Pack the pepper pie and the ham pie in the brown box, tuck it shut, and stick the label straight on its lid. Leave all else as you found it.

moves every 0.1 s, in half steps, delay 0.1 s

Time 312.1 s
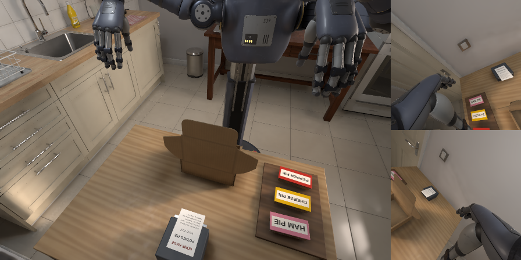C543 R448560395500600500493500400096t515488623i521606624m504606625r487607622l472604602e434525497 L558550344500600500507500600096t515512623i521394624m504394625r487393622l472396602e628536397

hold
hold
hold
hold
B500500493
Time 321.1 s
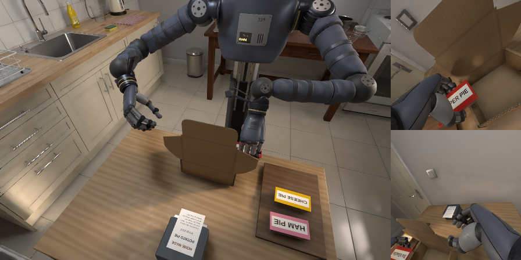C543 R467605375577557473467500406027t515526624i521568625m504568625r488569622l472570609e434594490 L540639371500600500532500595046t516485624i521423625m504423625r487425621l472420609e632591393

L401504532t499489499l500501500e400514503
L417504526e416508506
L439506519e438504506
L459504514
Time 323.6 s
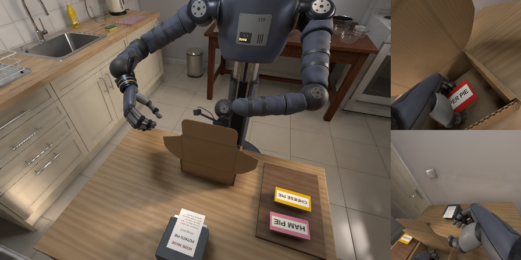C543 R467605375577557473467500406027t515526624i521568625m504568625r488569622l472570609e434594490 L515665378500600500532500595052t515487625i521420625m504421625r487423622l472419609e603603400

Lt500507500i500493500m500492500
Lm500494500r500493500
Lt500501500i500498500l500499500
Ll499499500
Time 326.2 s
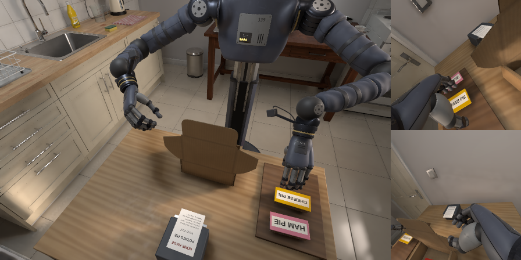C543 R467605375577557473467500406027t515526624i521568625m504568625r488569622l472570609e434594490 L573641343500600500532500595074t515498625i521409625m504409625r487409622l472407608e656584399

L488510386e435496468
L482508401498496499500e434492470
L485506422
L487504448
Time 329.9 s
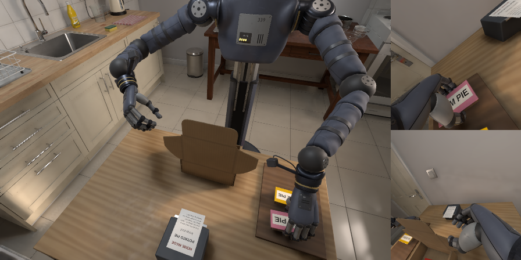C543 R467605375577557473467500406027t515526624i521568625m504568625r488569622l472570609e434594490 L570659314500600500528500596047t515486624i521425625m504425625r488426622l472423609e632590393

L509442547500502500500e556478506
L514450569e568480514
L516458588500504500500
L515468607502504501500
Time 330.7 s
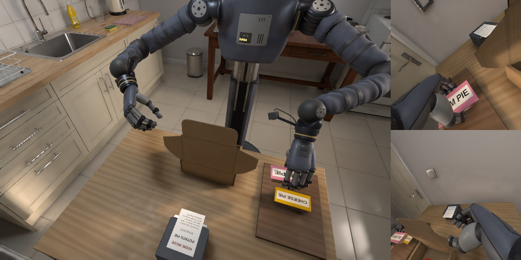C543 R467605375577557473467500406027t515526624i521568625m504568625r488569622l472570609e434594490 L573641347499600499531501595047t515487624i521425625m504425625r488426622l472423609e656584400

L420488579501502498500e447516479
L402490564e421522471
L391494555e402524470
L385498546e390522474
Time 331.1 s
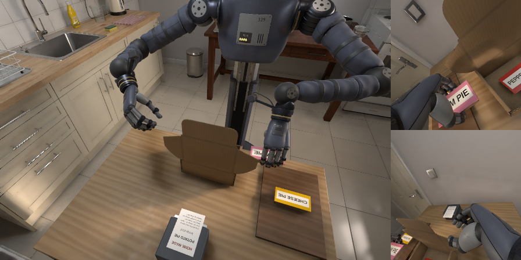C543 R467605375577557473467500406027t515526624i521568625m504568625r488569622l472570609e434594490 L557639365500600500532500595047t515487624i521425625m504425625r488426622l472423609e646588396

L384502540e384520483
L387504535e387516492
L395504531e392512500
L412506528e412510506
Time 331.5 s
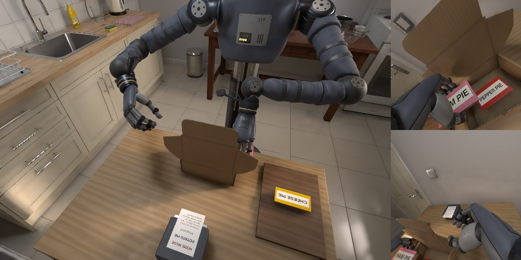C543 R467605375577557473467500406027t515526624i521568625m504568625r488569622l472570609e434594490 L535639372500600500532500595047t515487624i521425625m504425625r488426622l472423609e622592392

L431506521e431508509
L453504517e454504508
L472502510
L488500504t499488499i500506499m500503500r500501500l500501500
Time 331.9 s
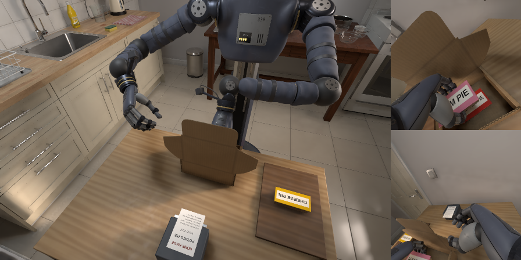C543 R467605375577557473467500406027t515526624i521568625m504568625r488569622l472570609e434594490 L517640378501600500532500595047t515487624i521425625m504425625r488426622l472423609e606594394

L497500501
hold
hold
L502506501
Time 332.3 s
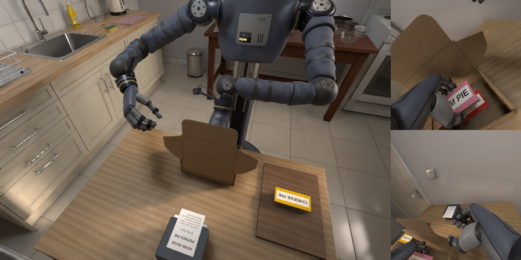C543 R467605375577557473467500406027t515526624i521568625m504568625r488569622l472570609e434594490 L515641378500600500532500595047t515486624i521425625m504425626r488426622l472424609e604594394

L502516501
L500532500
L500544500
L500552500
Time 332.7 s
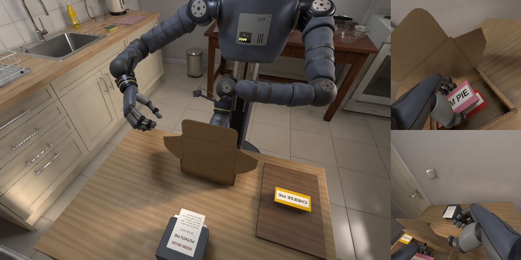C543 R467605375577557473467500406027t515526624i521568625m504568625r488569622l472570609e434594490 L515644378500600500532500595047t515486624i521425625m504425626r488426622l472424609e604596395

L500552500
L502546501e500514507
L502532501
L500518500
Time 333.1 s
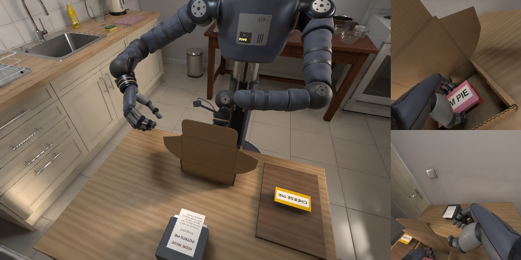C543 R467605375577557473467500406027t515526624i521568625m504568625r488569622l472570609e434594490 L515655379500600500532500595047t515486624i521425625m504425626r488426622l472424609e604600398

L500510500t500491499i500505499m500503499l500501500
Lt500497500i500502500m500501500r500501500
Lt500501500i500499500m500499500r500499500l500499500
Lt500502500i500498500m500497500r500497500l500497500
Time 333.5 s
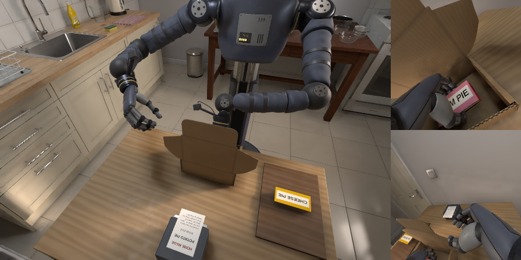C543 R467605375577557473467500406027t515526624i521568625m504568625r488569622l472570609e434594490 L515658379500600500532500595047t515487624i521425625m504425625r488426622l472424609e604601398

R500500500 Lt500503500i500496500m500496500r500496500l500496500
Lt500504500i500496500m500495500r500495500l500495500
Lt500509500i500489500m500489500r500488500l500487500
Lt500505500l500489500
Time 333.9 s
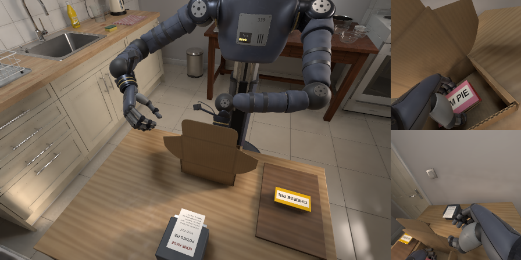C543 R467605375577557473467500406027t515526624i521568625m504568625r488569622l472570609e434594490 L515658378500600500532500595054t515490624i521421625m504421626r488422622l472420609e604601398

hold
hold
hold
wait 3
L500488500
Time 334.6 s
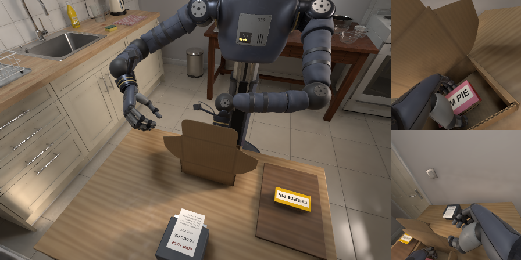C543 R467605375577557473467500406027t515526624i521568625m504568625r488569622l472570609e434594490 L515658378500600500532500595069t515495624i521412625m504412626r488411622l472409609e604601398

L500472500
L499448502500504500500
L499426502500508500500t500495500i500504500m500504500r500504500l500505501
L496400502500514500500t500487500i500512500m500512500r500511500l500513501e506452473
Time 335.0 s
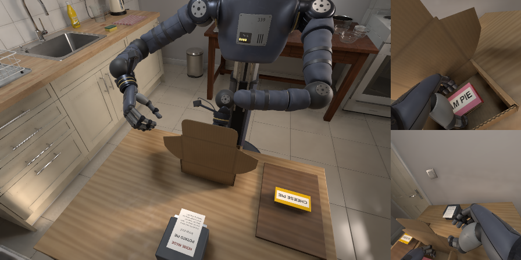C543 R467605375577557473467500406027t515526624i521568625m504568625r488569622l472570609e434594490 L515652379500600500533500594069t515495624i521412625m504412626r488411622l472409609e604599397

L493382503500520500500t500487500i500512500m500512500r500512500l500512500e505438467
L492370502500524500500t500488500i500512500m500512500r500512500l500510499e504432469
L492368502500526500500t500490500i500512500m500512500r500512500l500509499e503432473
R503500499 L491370499500528500500t500491500i500505500m500506500r500506500l500505500e501432477
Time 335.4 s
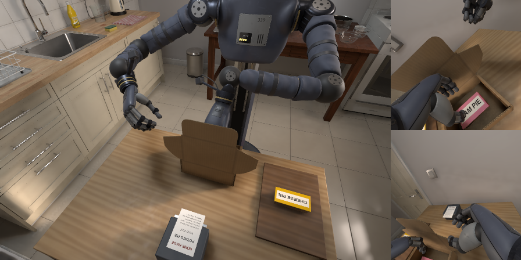C543 R467605375577557473467500406027t515526624i521568625m504568625r488569622l472570609e434594490 L513628379500600500546501589044t515483624i521424625m504424626r488423622l472423609e606587391

R508504498r500498500l500498500 L489376498501528498500t500498500i500505500m500505500r500505500l500505500e498436482
R519512493t500505499i500497499m500498499 L487390487503526499500t500497500e494442487
R528520490t500501500i500499500m500499500l500499500 L483408474502522501500t500498499i500503499m500503499e492444490
R537524488t500505499i500497500m500498500 L481436461500516500500t500498500i500501500m500501500e489462495
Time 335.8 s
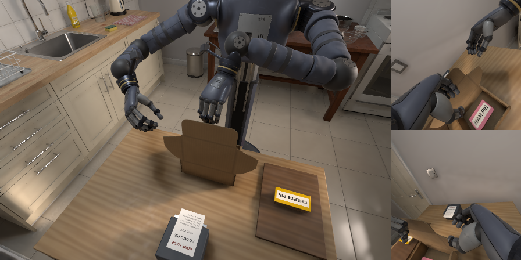C543 R469606375577557473467500406026t515527624i521567625m504567625r488567622l472569609e435595490 L511601378500600500563500578030t515476624i521432625m504432626r488431622l472430609e605573387

R539524488t501509498i500496499m500498499 L480460451500510500500e484474499
R534522489t500499500i500501500m499500500 L481484449
R524514492t500496501i500502500m500501500 L483496453
R512508496i500503501 L489502466
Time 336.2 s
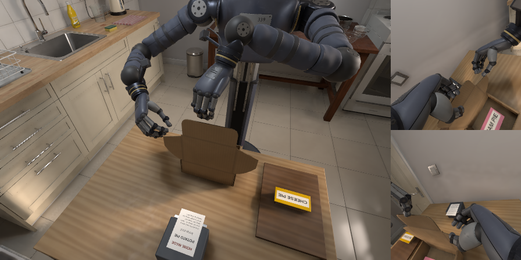C543 R477612372577557473467500406016t516534623i521563624m504565624r488567622l472569609e437599487 L507592368500600501569499572027t515474624i521432625m504433626r488432622l472430609e602566386

L496500478
L497500491
hold
L500500500
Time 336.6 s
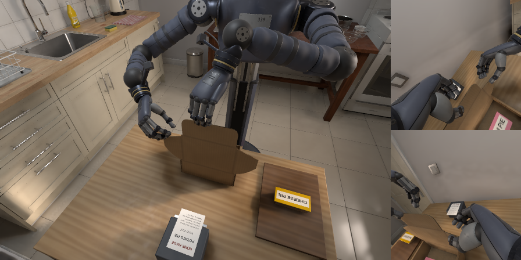C543 R478613372577557473467500406024t515528624i521566625m504566625r488567622l472569609e437600486 L505592363500600501569500572027t515474624i521432625m504433626r488432622l472430609e600566386

hold
hold
R506502499 L502506501
R511508498 L501512503
R521514495 L501520503
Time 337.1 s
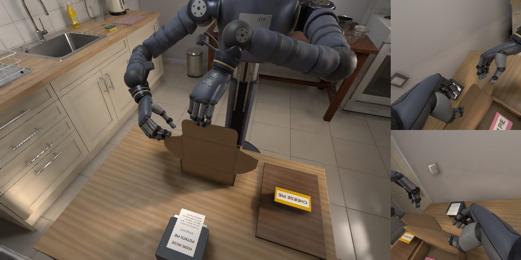C543 R479613371577557473467500406024t515528624i521566625m504566625r488567622l472569609e438600486 L505593363500600500569500572027t515474624i521432625m504433626r488432622l472430609e600566386

R528520490t500504500i500496500m500496500r500496500l500496500 L502528504
R535526487t500505500i500495500r500495500l500495500 L502530504
R538528487t500505500i500495500m500495500r500495500l500495500 L501526503
R534524489t500504500i500494500m500495500r500495500l500495500 L501518503
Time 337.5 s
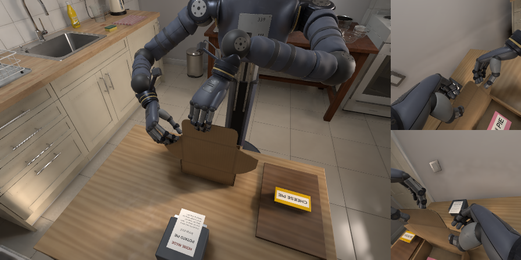C543 R485618369577557473467500406017t515531624i521563626m504563625r488563622l472565609e440603484 L505598364500600500569500572027t515474624i521433625m504433626r488432622l472430609e601569387

R527520492t500504500i500495500m500495500r500495500l500495500 L502512501
R518512495t500504500i500494500m500495500r500495500l500495500
R511508498t500504500i500494500m500495500r500494500l500495500 L502502501
R506504499t500504500i500494500m500495500r500495500l501495500
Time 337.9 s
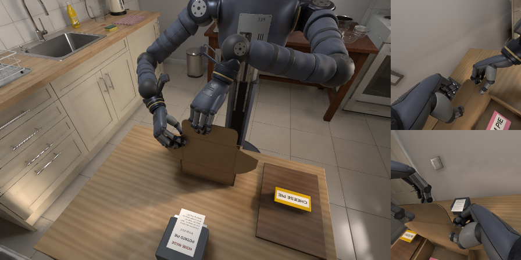C543 R490622368577557473467500406006t515536624i521557626m504557625r488557622l472559609e443607482 L505601364500600500569500572027t515474624i521433625m504433626r488432622l472430609e601571387

Rt500504500i500494499m500495500r500495500l501495500
Rt500505500i500497499m500495500l500496500
Rt500506498i500496498m500500499r500498499l500494500
Rt501513495i499494497m500499498r500497499
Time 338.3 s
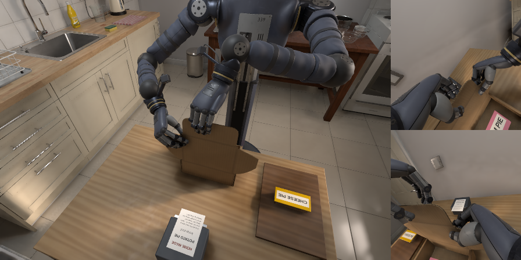C543 R491622367577557473467500406000t515537625i521552626m504553626r487553622l472554609e443607481 L505601364500600500569500572027t515474624i521433625m504433626r488432622l472430609e601571387

Rt502518492i499491496m500498497
Rm500497498
Ri499491497m500496499r501496498
hold
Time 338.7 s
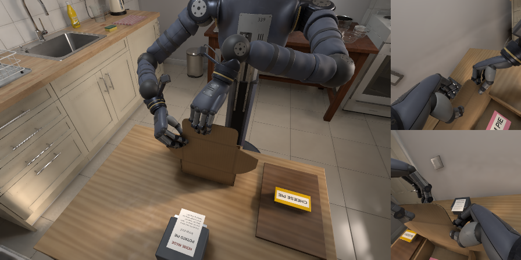C543 R491622367577557473467500405000t515539624i521552625m504553624r487552622l472551610e443607481 L506601364500600500569500572027t515474624i521433625m504433626r488432622l472430609e601571387

Ri499490497
Rr501497499 L502500504
L503500509
L507500519
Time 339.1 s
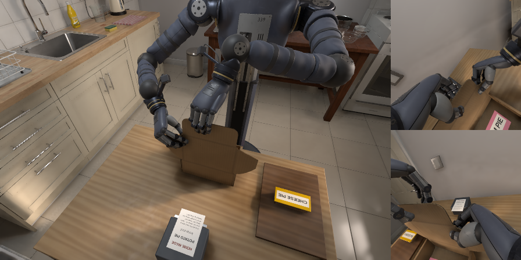C543 R491622367577557473467500406000t515539624i520551626m504552625r488552622l472550609e443607481 L506601364500600500569500572027t515474624i521433625m504433626r488432622l472430609e601571387

L508502527
L511508534
L513514538
Ri500493497m500499499r500499499 L513522538i500503500
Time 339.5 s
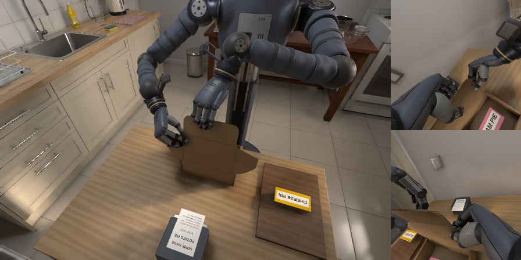C543 R491622368577557473467500405000t515537624i520550625m504552625r488551622l472550609e443607482 L508601370500600500569500572028t515474624i521430626m504433626r488432622l472430609e603572387

R498500496500500500500 L511528534e514512500
Ri500496498 L509536530i500504499
L508542524i500504499
L505548518i500504499
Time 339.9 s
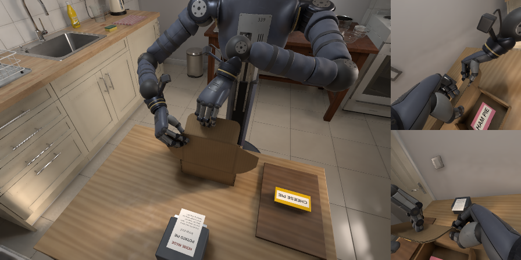C543 R491622368578557474468500405000t515537624i521550625m504552624r488552621l472550610e443607482 L510606377499600499569501572027t515474624i521431626m504433626r488432622l472430609e606575387

L505548511
Rt502520493 L502548504
L500546500
Rt502519493 L499538497i500499500
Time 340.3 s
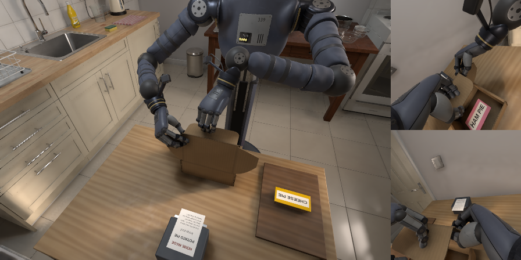C543 R491622368578557473468500405000t515538624i521551625m504552624r488552622l472551610e443607481 L510615379499600500569501572025t515474624i521435625m504433625r488432622l472430609e607580388

Ri499493497 L501528496m500499500
Rl500498499 L501520496i500498500r500499500
hold
L501504498m500498501
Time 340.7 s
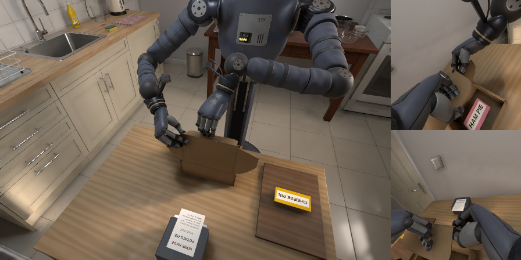C543 R491622368578557473468499405000t514538624i520551625m504553625r488553622l472550609e443607481 L510619379499600499569501572026t515474625i521433625m504434624r488434621l472430609e608583389

L501492498r499497501
L502474497m500497502
Rt502513496i500494498r500498499l501499500 L505458496503498502500r499497501
Rt500504499i500498499m500499500r500499500 L511448491507496507500r500499500e516476491
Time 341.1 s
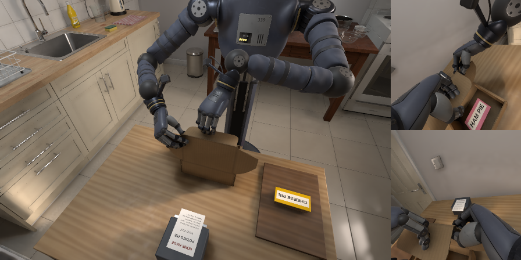C543 R491622367578557473468499405000t515539624i520552625m504553625r488553622l472550609e443607481 L511615379500600500569500572026t515474625i521433625m504434625r487432622l472430609e607581388

Rt499499500i500500499m500501500r500501500l500501500 L519446486509492511500r500501500
Rt499498500i500502500m500502500r500502500l500501499 L526454479513488516500
Rt500497500i500503500m500504500r500504500l500504500 L532464473517486521500m500501500
Rt500496500i500504500m500505500r500505500 L537474470518484524500m500501499
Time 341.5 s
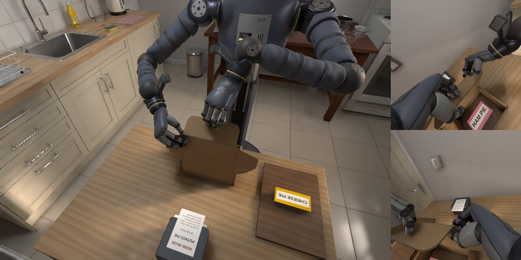C543 R491622367578557473468500405003t515536625i521553625m503554625r487554622l472551609e443607481 L515604375489599508564501577027t515474624i521433625m504431626r487432622l472430609e613578387

R499500502t500489500i500513500m500512500r501509499l500519500 L539480466519484525500
R493500503t500491500r500509500l500515500 L543490464518484527500
R488502504r500509500l500509500 L547496462515484527500
R478504507i500504500l501504500 L550502461515484527500
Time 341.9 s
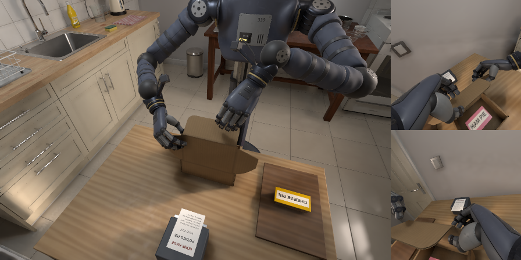C543 R490622368578557473467500405023t515527625i521565625m503565625r488563621l472567609e443607482 L523600368469593518554501584027t515474624i521433625m504432625r487432622l472430609e625583389

R471506512r500503500 L551508460515484527500
R464508514 L551512460514484529500
R459508514 L552512462514484529500e564524533
R462506513 L550514461514484529500
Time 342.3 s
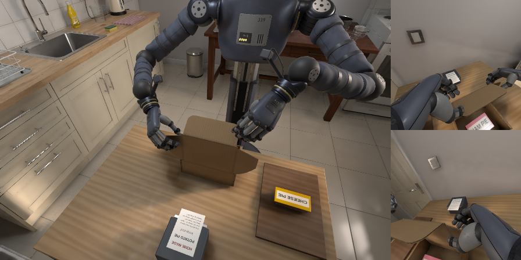C543 R483624370577557473467500405026t515526625i521567625m503567625r488567621l473569610e441605485 L533602360448582523543502590027t515474624i521433625m504432625r487432622l472430609e639590395

R469506510 L548518460513486528500
R478506507 L544528467514490526500
R487504506 L536536471512492525500
R493502503 L527540477508494520500
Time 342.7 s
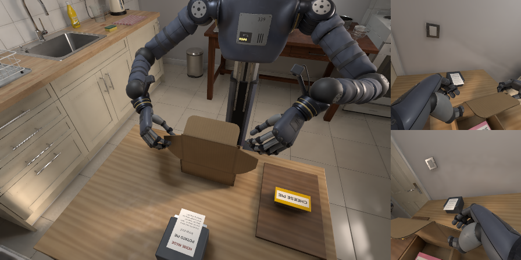C543 R477625372577557473467500405027t515526625i521567625m503567625r488568621l473569610e440603488 L542606352430567525534500594027t515474624i521433625m504432625r487432622l472430609e651595402

L521538483506496516500
L512530489504498512500
L506522494
L501510498501500503500
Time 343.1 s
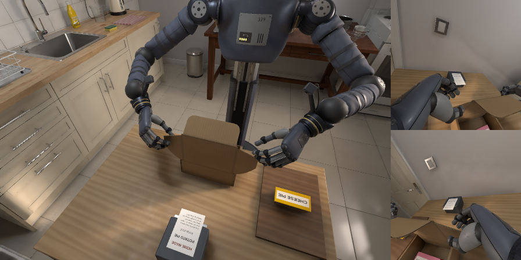C543 R476625372577557473467500405027t515526625i521567625m503567625r488568621l473569610e440603488 L546613349423558526532500595027t515474624i521433625m504432625r487432622l472430609e654600408

hold
L500500500
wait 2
R502500501 L499506502
R502502501 L499512502
